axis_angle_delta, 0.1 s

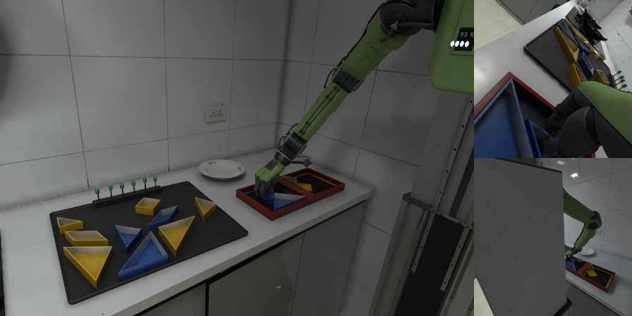R 170 -493 36, 0 -16 -99, 100 2 0, 0, tips 15 40 125, 24 53 125, 6 55 125, -10 43 56. Base. Camera 787 252 550, -51 -78 -36, -85 53 6

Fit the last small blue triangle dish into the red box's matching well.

position: -0.3 -0.1 -0.2; rotation: 0.79 0.55 0.27 0.1; thumb: 0.1 1.2 -0.4; index: -0.2 -0.6 -0.3; middle: -0.1 -0.4 -0.2; ring: 0.0 0.0 0.0
base: 0.0 0.0 0.0
